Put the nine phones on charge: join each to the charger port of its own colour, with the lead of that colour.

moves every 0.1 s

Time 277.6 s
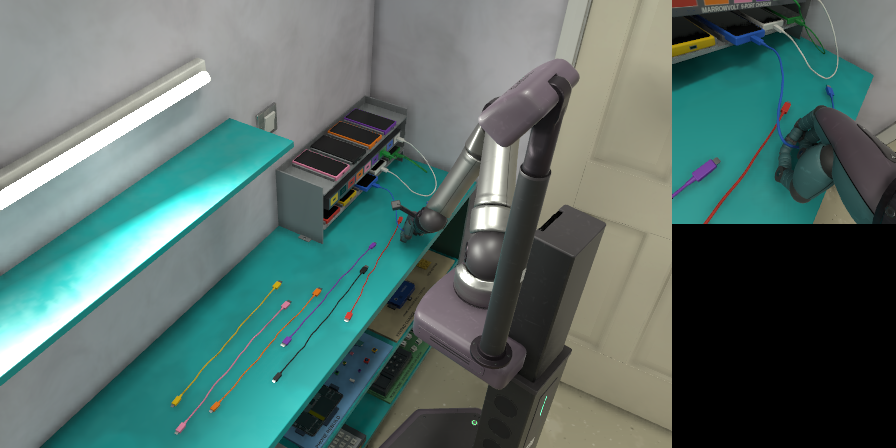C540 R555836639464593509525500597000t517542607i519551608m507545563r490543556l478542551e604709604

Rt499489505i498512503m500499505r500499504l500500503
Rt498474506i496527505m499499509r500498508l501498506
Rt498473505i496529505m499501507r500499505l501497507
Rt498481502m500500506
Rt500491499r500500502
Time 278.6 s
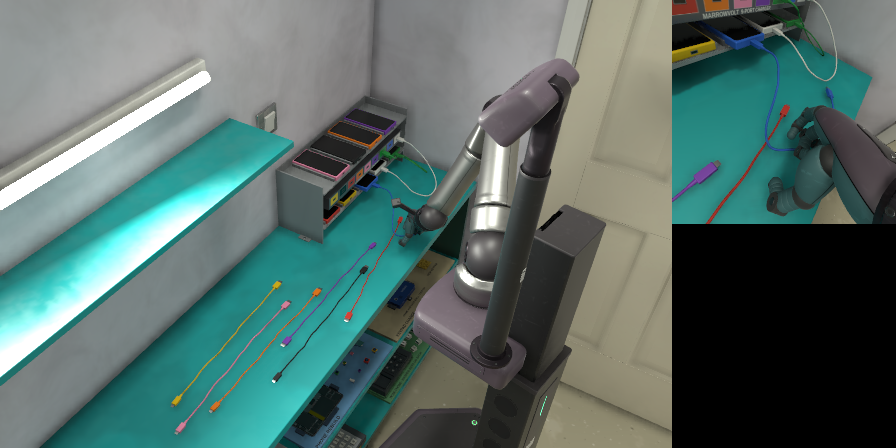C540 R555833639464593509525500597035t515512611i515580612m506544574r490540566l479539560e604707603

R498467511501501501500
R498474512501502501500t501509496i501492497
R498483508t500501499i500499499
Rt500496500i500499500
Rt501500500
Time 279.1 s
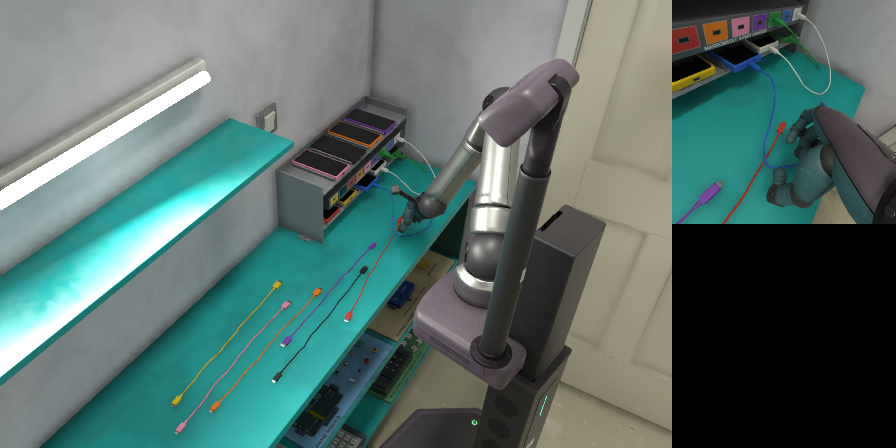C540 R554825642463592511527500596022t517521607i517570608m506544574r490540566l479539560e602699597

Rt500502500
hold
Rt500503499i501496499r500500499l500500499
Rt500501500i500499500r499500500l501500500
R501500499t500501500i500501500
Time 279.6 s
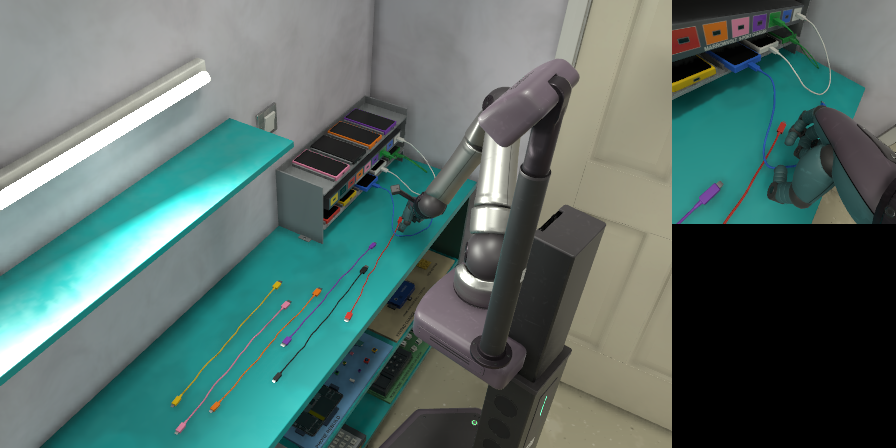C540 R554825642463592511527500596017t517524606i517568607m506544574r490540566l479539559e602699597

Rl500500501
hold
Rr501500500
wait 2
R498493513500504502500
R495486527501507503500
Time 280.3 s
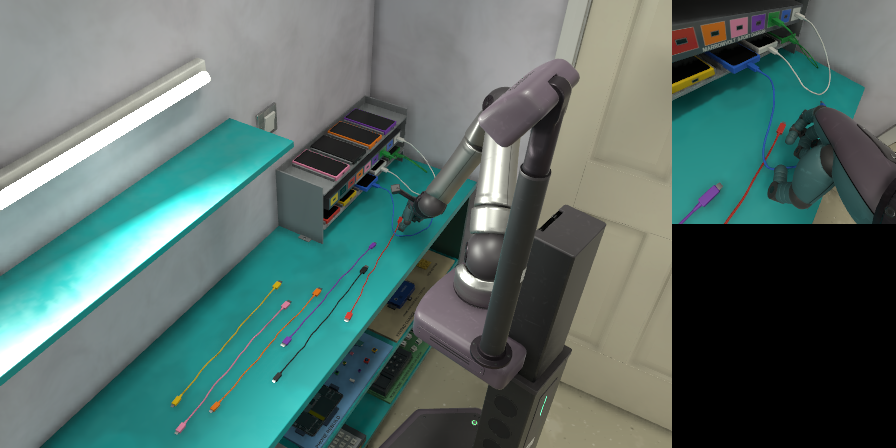C540 R554825644462592511528500596017t517525606i517570608m506544574r490540566l478539560e602699597

R493481540501510505500
R492480545502511505500e487495498
R492480547502512505500e486497499
R492480547502512505500t501505500i501495500e484499501
R491484546502512505500e481502503
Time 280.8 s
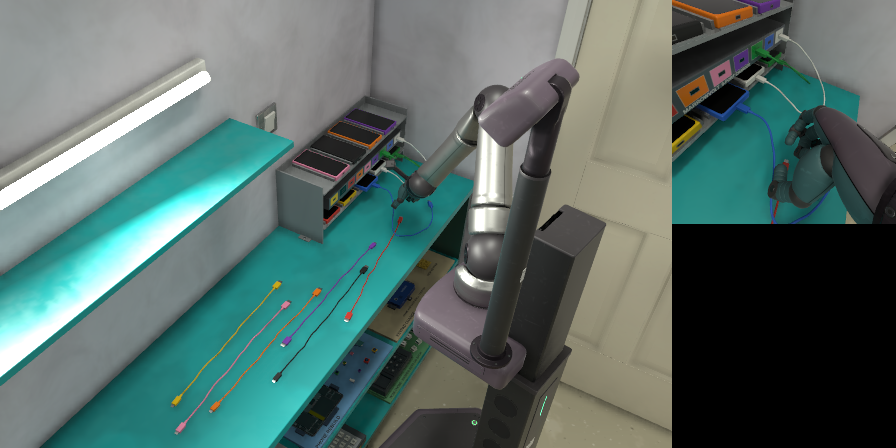C540 R551817663459589519543500590013t517527606i518567608m507544574r490540566l478539560e597697596

R489488544502511504500t500501500i500499500e479506506
R487497540502509503500t500502499i500498499m500500499r500500499l500500499
R485505535501506501500t500498500i500499500m499500500r499500500
R484512530501504500500t500501499i500495499m500500499r500500499
R484515526501503500500t501500500i500499500m500500501r500500501
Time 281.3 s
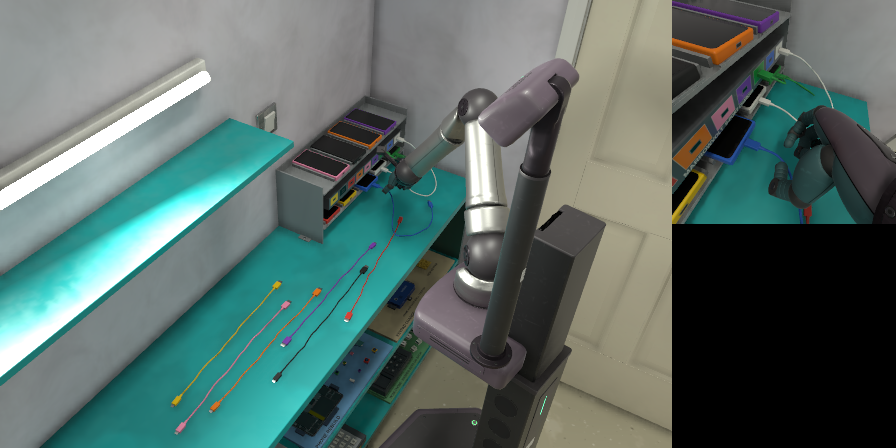C540 R545818678458588525552500586010t517528606i518563607m506543573r490540566l478539559e588702600

R488511518t500504499i500497499m500500499r500500499l501500499
Rt500501501i500502501m500500501r500500501l501500501
R498501503t500500501
Rl500500501
hold
hold
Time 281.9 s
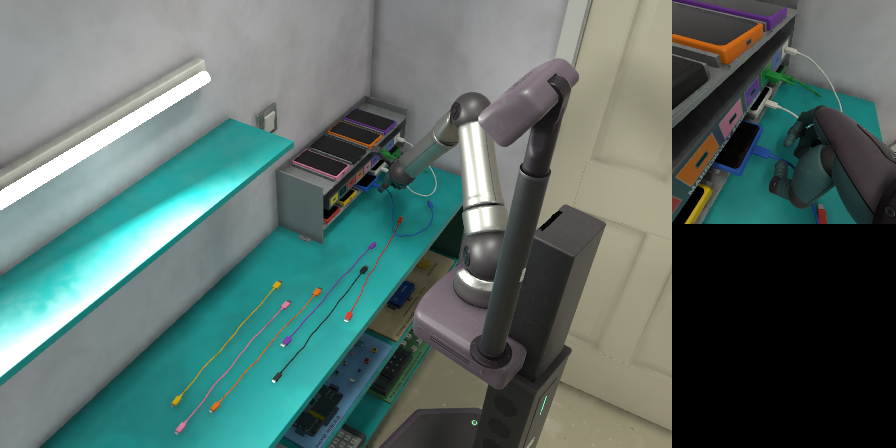C540 R543820682459587526553500585010t518530606i518565608m506543574r490540567l479539560e585706603

R497511502500502500500
R494520504500504500500t500505500i500495500
R494521504
Ri501495500
R499503500500501500500i501495500
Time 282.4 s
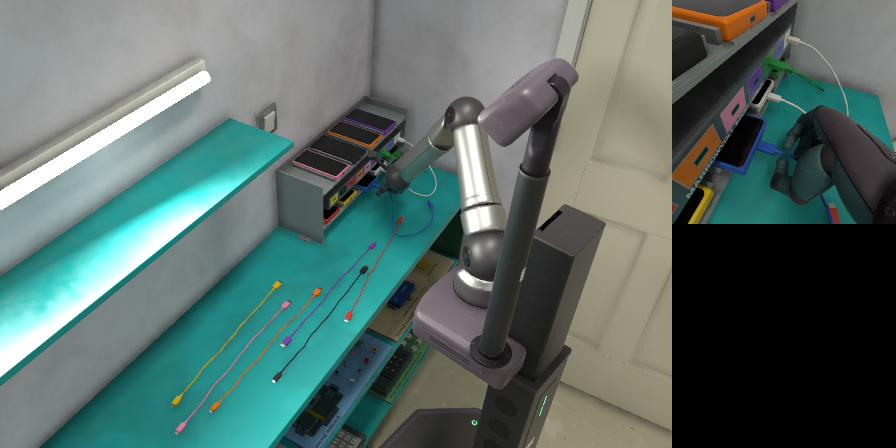C540 R541826684460587527556500583003t518534607i518560608m506543574r490540567l479539560e582711606

Rt500501500
Rt500501500
hold
Rt501503497i501494497m500500499r500500498l500500499
Rt500502500i499500500m500500501r500500499
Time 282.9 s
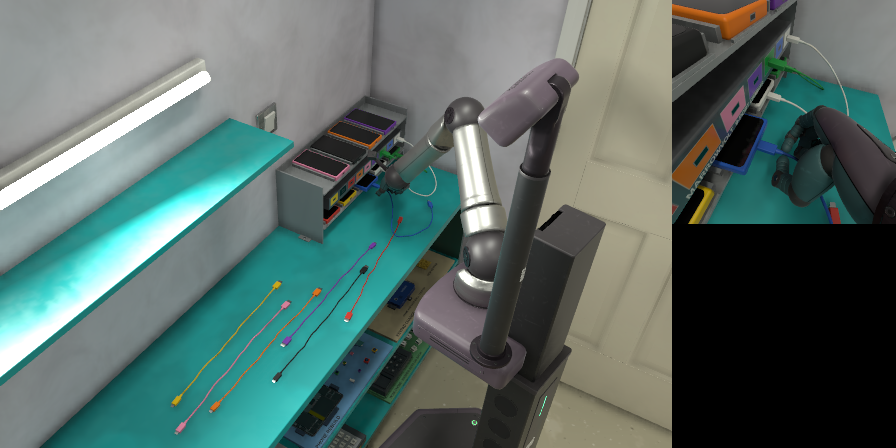C540 R541826684460587527556500583000t518536606i519555607m506543574r490540566l479539560e582711606

R497499501t500504498i500495498m500500499r500500499
R495499503t499500501i499503501m500500501r500500501l500500501
R492499504
R491499505
R490499505t500500501
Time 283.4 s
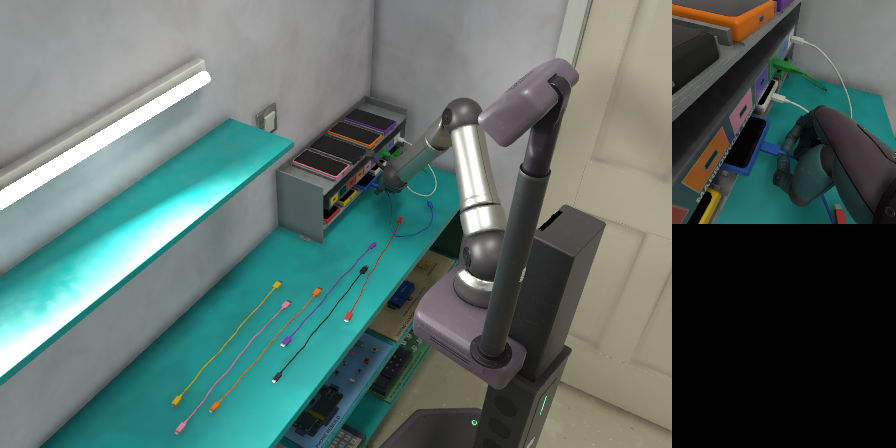C540 R539826685460587527556500583000t517537606i518557608m506543574r490540566l478539560e580711606

R491500505
R491500504
R492501504
R492501504i500499500
R493501503t501501499
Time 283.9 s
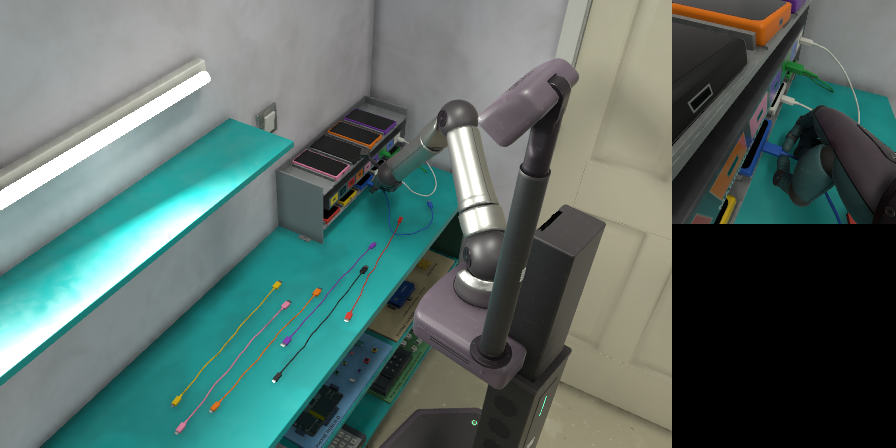C540 R536826687460587527556500583000t517537607i518557608m506543575r490540566l478539560e578713607

R492500503
R491499502
Ri500499499
Rt502497500i500503499
R498499499t503496500i500503499
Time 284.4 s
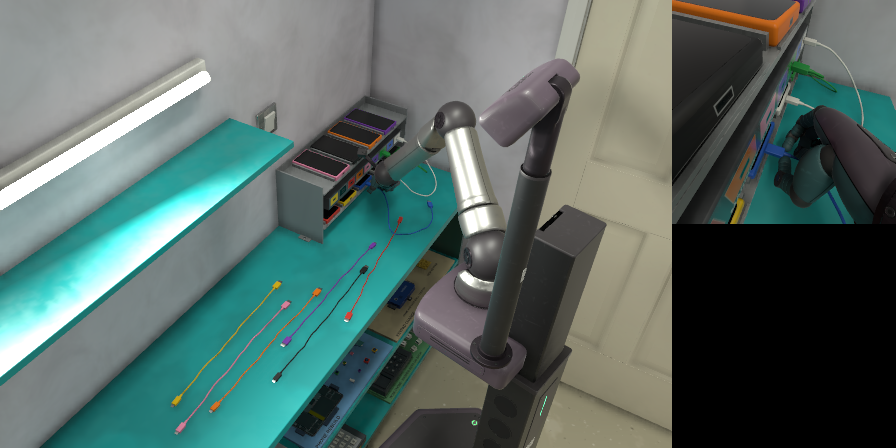C540 R534826688460587527556500583000t516536606i518559608m506543575r490540566l478539560e576714607

R502499498t504493501i500506499
Ri499505499
R505499498t499497500i499503500
Rt499500500i500500501
R503499498t499501500
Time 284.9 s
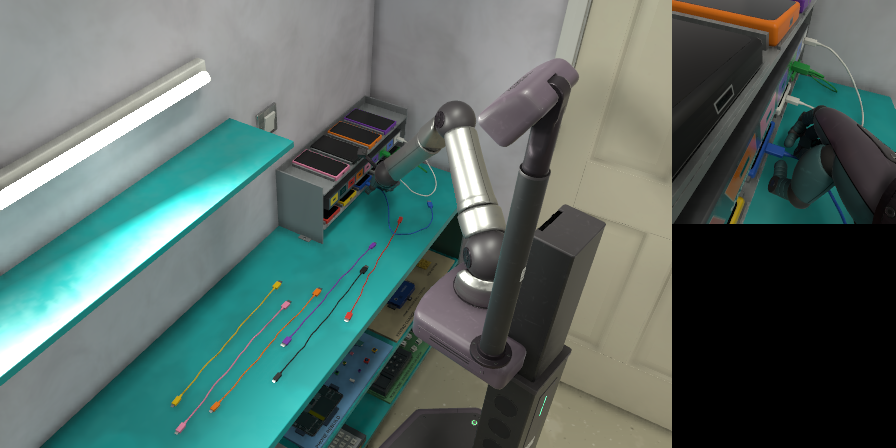C540 R534826688460587527556500583009t518530606i518565608m506543575r490540566l478539560e577714607

R508499495
R514499493
R513499493
hold
hold
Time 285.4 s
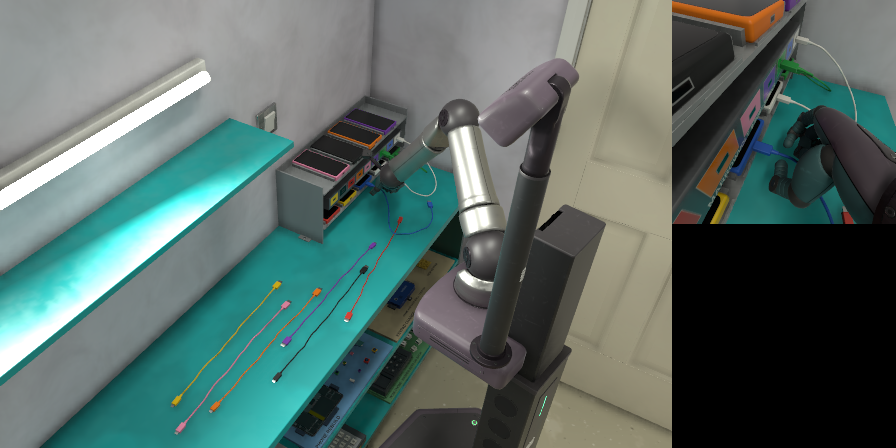C540 R538826686460587527556500583008t518530606i518564608m506543575r490540566l478539560e579712607

hold
hold
R508488495t499499500i499501500
R516478491500501500500t499496500i499504500
R525474488500505500500e514475486
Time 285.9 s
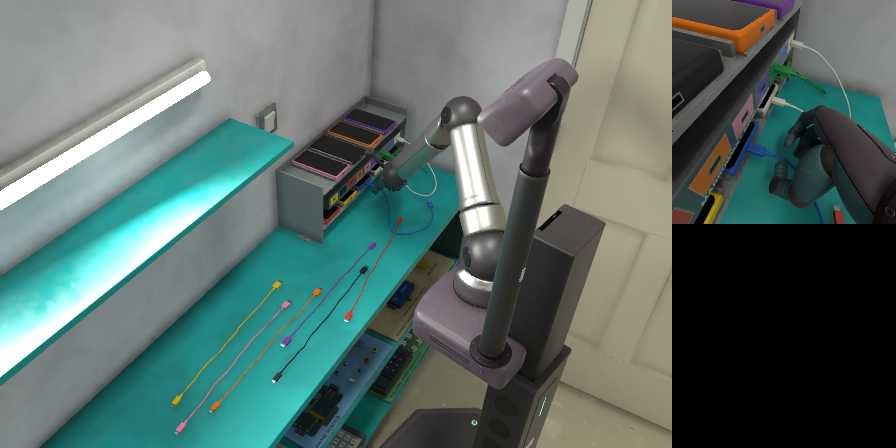C540 R540823685460587527556500583012t517528606i517566608m506543575r490540566l478539560e580710605

R530479487500509500500
R534490488499515499500
R535497490499519499500
R537503491499522499500
R537505492499523499500
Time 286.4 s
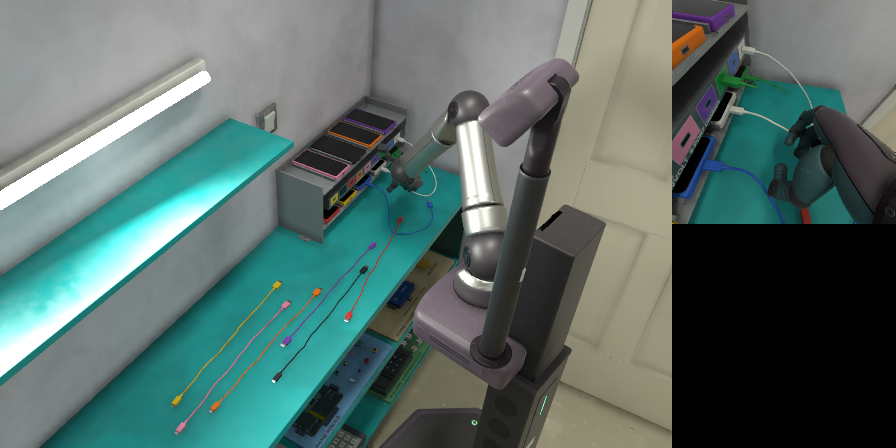C540 R554820681467588535573500568014t517527606i517568608m506543575r490540566l478539560e583704601

R538506492499524499500
R537507492499524499500
R536508492499524499500
R536510492498523499500
R535513492498523499500
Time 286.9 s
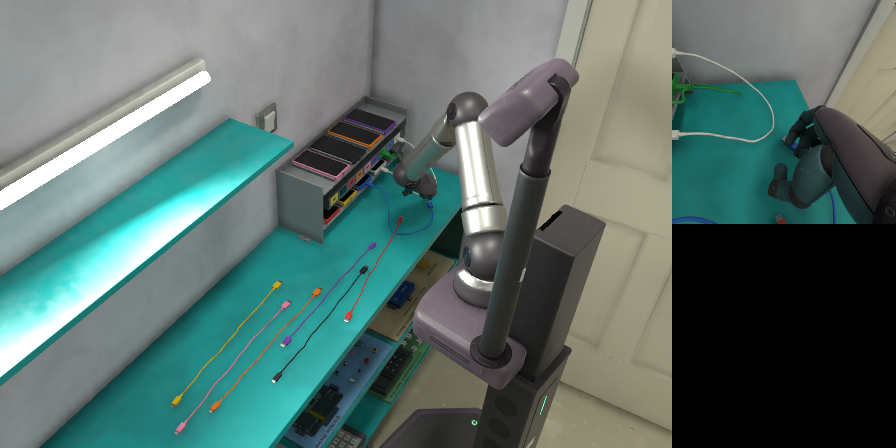C540 R569823678481589542591500541014t517527606i517568608m506543575r490540566l478539560e583705602

R533516492498524499500
R531519493499524499500
R527520494499523499500
R519516495499516500500
R511509497499509500500
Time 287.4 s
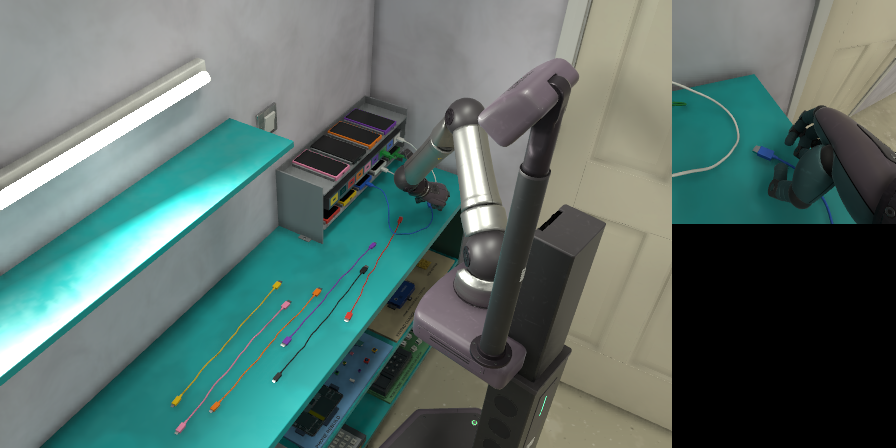C540 R580830676494590544599500513014t517527606i517568608m506543575r490540566l478539560e583712607

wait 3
R500499499
hold
hold
R500498499
hold
hold
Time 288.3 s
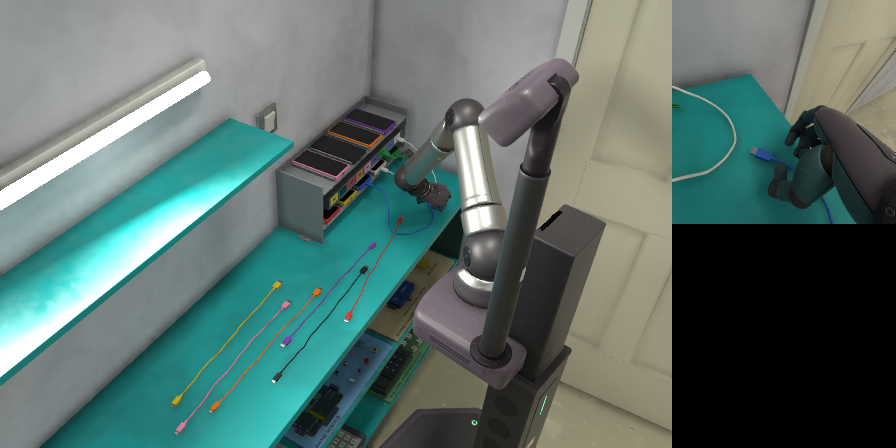C540 R581830676495590543599500511014t517527606i517568608m506543575r490540566l478539560e583712607

R500499500
hold
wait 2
R501505506
R502511512
R503516517
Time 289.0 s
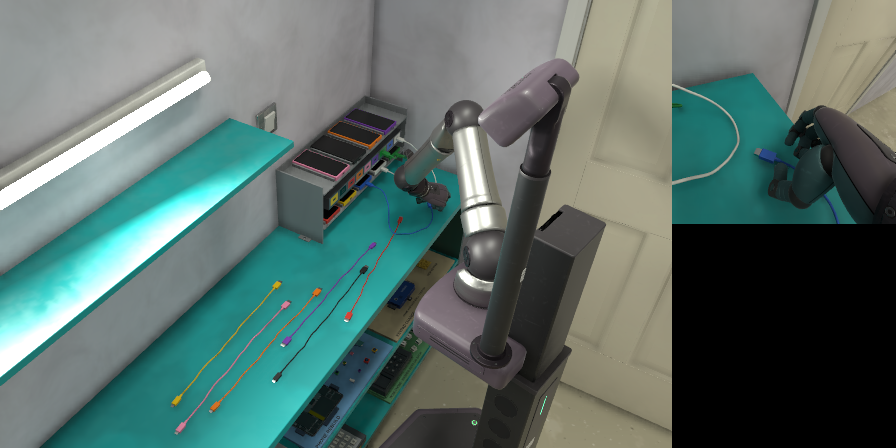C540 R581833678495590543599500511014t517527606i517568608m506543575r490540566l478539560e583714608

R503518517500501500500
R503518512
R502518507
R501515503501500500500
R500513500
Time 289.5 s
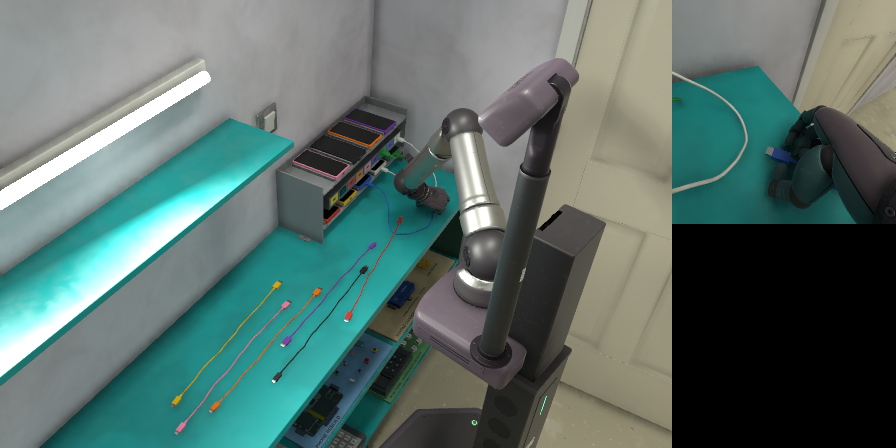C540 R582840683495590543599500510014t517527606i517568608m506543575r490540566l478539560e583722612

hold
hold
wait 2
Rt500505500i500495500
hold
Ri501495500
